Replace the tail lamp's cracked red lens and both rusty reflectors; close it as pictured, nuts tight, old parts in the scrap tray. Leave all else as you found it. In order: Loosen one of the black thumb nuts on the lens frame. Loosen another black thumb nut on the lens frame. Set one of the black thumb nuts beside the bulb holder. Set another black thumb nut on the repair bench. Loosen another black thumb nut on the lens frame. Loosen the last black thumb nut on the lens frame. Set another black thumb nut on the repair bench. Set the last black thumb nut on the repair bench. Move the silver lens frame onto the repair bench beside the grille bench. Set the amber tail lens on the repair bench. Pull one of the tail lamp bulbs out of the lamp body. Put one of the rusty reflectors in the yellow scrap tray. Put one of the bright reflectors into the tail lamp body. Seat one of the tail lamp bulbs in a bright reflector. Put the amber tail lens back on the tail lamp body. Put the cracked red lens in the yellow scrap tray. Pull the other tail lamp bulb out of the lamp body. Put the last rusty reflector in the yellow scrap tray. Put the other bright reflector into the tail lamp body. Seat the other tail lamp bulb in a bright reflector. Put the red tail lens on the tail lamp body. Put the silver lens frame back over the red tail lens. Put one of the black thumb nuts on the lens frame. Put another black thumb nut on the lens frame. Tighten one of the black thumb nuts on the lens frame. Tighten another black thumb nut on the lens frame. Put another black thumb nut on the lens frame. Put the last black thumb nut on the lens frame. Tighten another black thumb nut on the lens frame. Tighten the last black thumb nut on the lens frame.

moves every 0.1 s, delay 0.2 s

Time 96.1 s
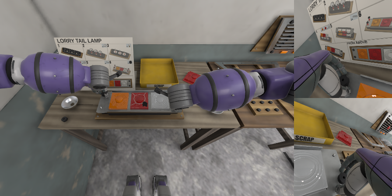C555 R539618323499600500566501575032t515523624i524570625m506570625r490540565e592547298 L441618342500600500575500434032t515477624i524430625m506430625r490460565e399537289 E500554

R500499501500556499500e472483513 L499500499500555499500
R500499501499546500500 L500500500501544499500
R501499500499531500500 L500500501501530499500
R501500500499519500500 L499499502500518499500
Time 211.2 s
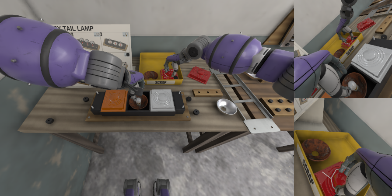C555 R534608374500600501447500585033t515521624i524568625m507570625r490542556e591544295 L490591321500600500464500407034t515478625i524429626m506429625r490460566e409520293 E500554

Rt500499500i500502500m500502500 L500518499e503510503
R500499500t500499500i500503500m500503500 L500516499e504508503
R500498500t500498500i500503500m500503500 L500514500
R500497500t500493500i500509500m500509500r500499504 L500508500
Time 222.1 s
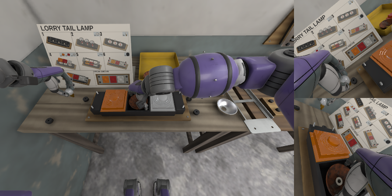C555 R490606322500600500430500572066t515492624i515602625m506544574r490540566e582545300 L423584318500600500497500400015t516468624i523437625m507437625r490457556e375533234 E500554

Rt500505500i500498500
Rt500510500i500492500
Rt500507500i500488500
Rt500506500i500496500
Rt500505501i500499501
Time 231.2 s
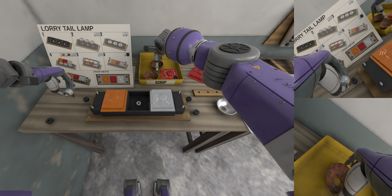C555 R516610397500600500502500600071t515488623i515604624m506544574r490540566e550546307 L423584318500600500497500400014t515467624i525438625m505437625r490457556e375533235 E500554

R500483500
R501470500
R501458499
R505456495499501500500
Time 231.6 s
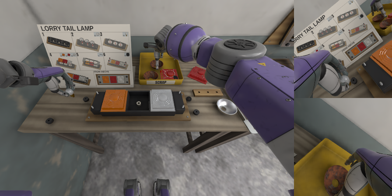C555 R516605397500600501502499600071t515488623i515604624m506544574r490540566e551544307 L423584318500600500497500400014t515467624i525438625m505437625r490457556e375533235 E500554

R517467483499503500500
R529486470499505500500 Li496520491m501513494
R536496464500505500500
R538500462500505500500
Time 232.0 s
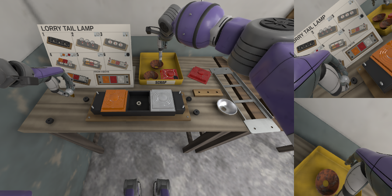C555 R521589392500600500505500600071t515488623i515604624m506544574r490540566e562534308 L423584318500600500497500400014t515467624i525438625m505437625r490457556e375533235 E500554

R537501463499506500500
R536501463498506500500
R536501463498506500500e540494475
R538501462499506500500e539494472
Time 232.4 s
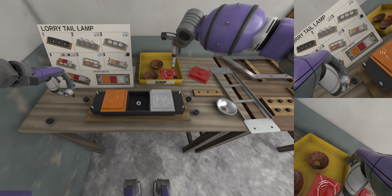C555 R537589376500600501513499599071t515488623i515604624m506544574r490540566e585531300 L423584318500600500497500400014t515467624i525438625m507437625r490457556e375533235 E500554

R538501462499506500500
R537500463499506500500 Lt506468486m499513495
R536502463499506500500
R536502464499506500500
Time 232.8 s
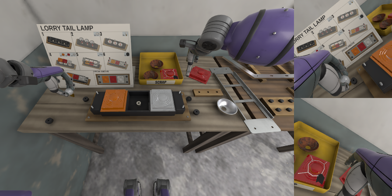C555 R553588360500600501522499597071t515488623i515604624m506544574r490540566e603529287 L423584318500600500497500400014t515467624i525438625m507437625r490457556e375533234 E500554

R537501463499506500500
R538501462499506500500
R538501463499506500500
R536501463499506500500
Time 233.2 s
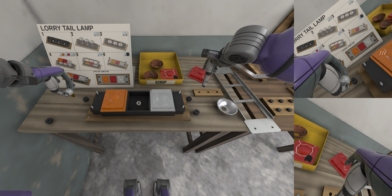C555 R569588344500600501531499595071t515488623i515604624m506544574r490540566e616530271 L423584318500600500497500400015t516467624i525438625m507437625r490457556e375533234 E500554

R536500463499506500500
R536502464499505500500
R534509466499505500500
R528516472500505500500
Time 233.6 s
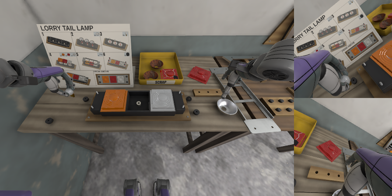C555 R585588328500600500539500592071t515488623i515604624m506544574r490540566e625532251 L423584318500600500497500400015t516467624i525438625m507437625r490457556e375533234 E500554

R516522484
R506524494
R501516500
hold
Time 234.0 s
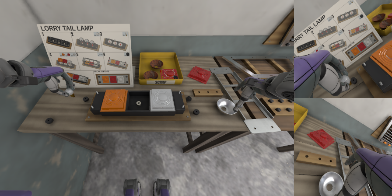C554 R595596318500600500544500590071t515488623i515604624m506544574r490540566e627533234 L423584318500600500497500400015t516467624i525438625m507437625r490457556e375533235 E500554

hold
hold
R501509502
R502519503
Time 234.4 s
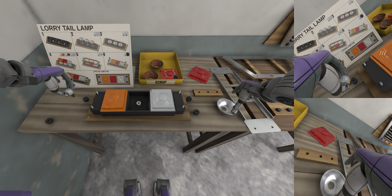C555 R595599318500600500544500590071t515488623i515604624m506544574r490540566e627534235 L423584318500600500497500400015t516467624i525438625m507437625r490457556e375533234 E500554

R502521502
R501519500
R500517500 Lt506468485m498513494
R500515500
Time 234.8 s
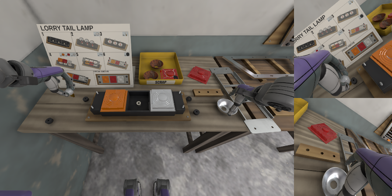C555 R596606319500600500544500590071t515488623i515604624m506544574r490540566e627534237 L423584318500600500497500400015t516467624i525438625m507437625r490457556e375533234 E500554

R500509500
R500503500
hold
hold
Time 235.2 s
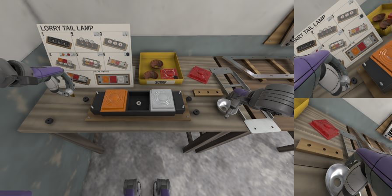C555 R596611319500600500544500590071t515488623i515604624m506544574r490540566e627535239 L423584318500600500497500400014t516467624i525438625m506437625r490457556e375533234 E500554

Rt500502501i500497501
Rt500508501i500492501
Rt500512501i500488501
Rt500513501i500490500
Rt500502502i500503500
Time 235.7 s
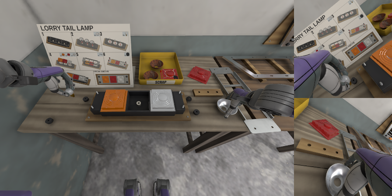C555 R596611319500600500544500590067t515490624i515600626m506544574r490540566e627535239 L423584318500600500497500400014t517467624i525437625m506438625r490457556e375533234 E500554

Rt500506502i500498501m500500498r500500499
Rt500509502i501490503m500500497r500500497
Rt500510502i501487503m500500497
Rt500511501i501486502m500500497r500500497
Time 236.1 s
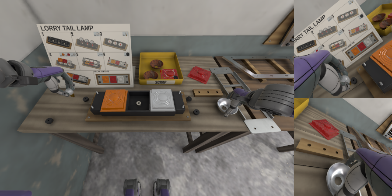C555 R596611319500600500544500590060t515496625i515598626m506544574r490540566e627535239 L423584318500600500497500400014t517467624i525437625m506438625r490457556e375533234 E500554

Ri500487502m500500497r500500497
Rm500500497
Rt501513502i500490501m500500497r500500497
Ri500489501m500500497r500501497 Lt504469486m500513494
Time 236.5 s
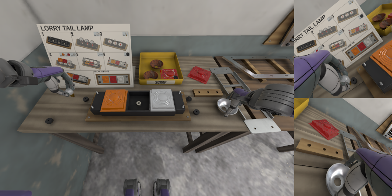C555 R596611319500600500544500590058t515496625i515594627m506544570r490540562e627535239 L423584318500600500497500400014t517467624i525437625m506438625r490457556e375533234 E500554

hold
Rm500500497r500501498
R500496500
R500491500m500501497r500501498
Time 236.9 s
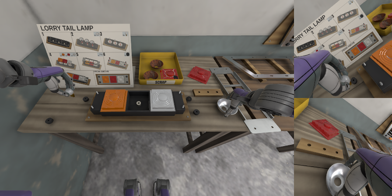C555 R596611319500600500544500590058t515496625i515594627m506544566r490541558e627535239 L423584318500600500497500400014t517467624i525438625m506437625r490457556e375533234 E500554

R500483500
R500477500
R500476500
R500479500
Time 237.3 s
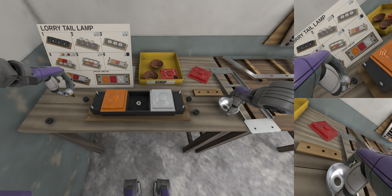C555 R596608318500600500544500590058t515496625i515594627m506545563r490542556e627535237 L423584318500600500497500400014t517467624i525438625m506437625r490457556e375533234 E500554

R500488500
hold
hold
R500500500
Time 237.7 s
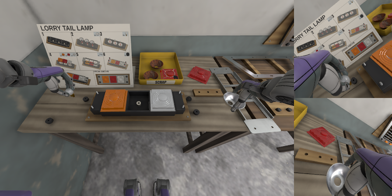C555 R596598319500600500544500590058t515496625i515594627m506545563r490542556e627534235 L423584318500600500497500400014t517467624i525438625m506437625r490457556e375533234 E500554

R500497500 Lt503469485
R500485500
R498472500
R486468500500496500500
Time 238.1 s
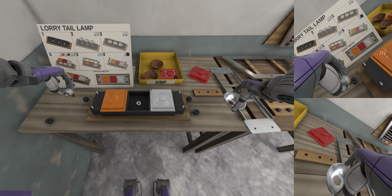C555 R596597318500600500544500590058t515496625i515594627m506545563r490542556e627534235 L423584318500600500497500400014t516467624i525438625m506437625r490457556e375533234 E500554

R472471501499490500500
R459483502500486500500
R450495502500483500500
R447500502500482500500e496496533
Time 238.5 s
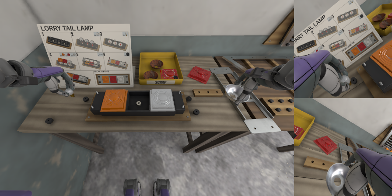C555 R588584319500600500535500594058t515496625i515594627m506545563r490542556e627532236 L423584318500600500497500400014t516467624i525438625m506437625r490457556e375533235 E500554

R447500501500482500500e493493535
R447499501500482500500e490492538
R446501501499482500500e486495542
R446500502500482501500
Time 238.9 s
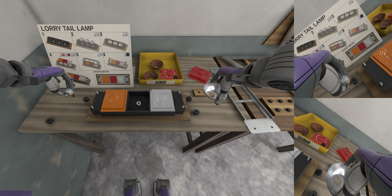C555 R567584319500600500513500599058t515496625i515594627m506545563r490542556e625531249 L423584318500600500497500400014t516467624i525438625m506437625r490457556e375533235 E500554

R445500502500482501500
R446500502500482501500
R447500501500482501500e475495539
R447500501500482500500
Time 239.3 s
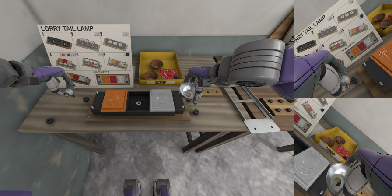C555 R544585320500600500485500599058t515496625i515594627m506545563r490542556e618529268 L423584318500600500497500400014t516467624i525438625m506437625r490457556e375533235 E500554

R446500502500482500500
R447500502500482501500
R447500501500482501500t501511502i500488502r500501500
R448500502500483501500e463497528
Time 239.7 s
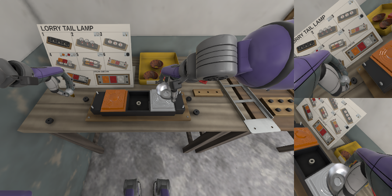C555 R517585320501600500456501590058t515496625i515594627m506545563r490542556e605528285 L423584318500600500497500400014t516467624i525438625m506437625r490457556e375533235 E500554

R450502502500483501500
R461509501501487500500
R474518501501491500500
R488523501
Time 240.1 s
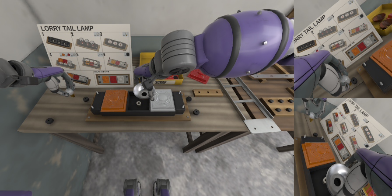C555 R495585321500600499434501575059t515495625i514594627m506545563r490543556e588527298 L423584318500600500497500400014t516467624i525438625m506437625r490457556e375533235 E500554

R497522500500499501500
R500513499
R501505500
hold
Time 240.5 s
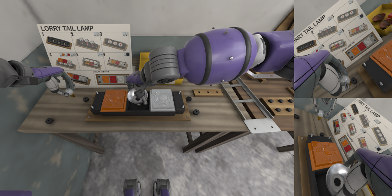C555 R490594321500600500430501572059t515495625i514594627m506545563r490543556e582533301 L423584318500600500497500400014t516467624i525438625m506437625r490457556e375533234 E500554

hold
R500505501
R499511502
R499515502
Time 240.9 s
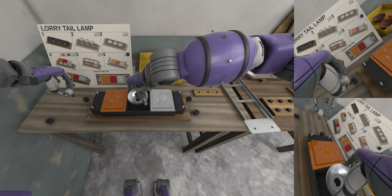C555 R490595321500600500430500572059t515495625i514594627m506545563r490543556e582534301 L423584318500600500497500400014t516467624i525438625m506437625r490457556e375533235 E500554

R500516501
R500515500
R500515500t499512502i501488502
R500512500
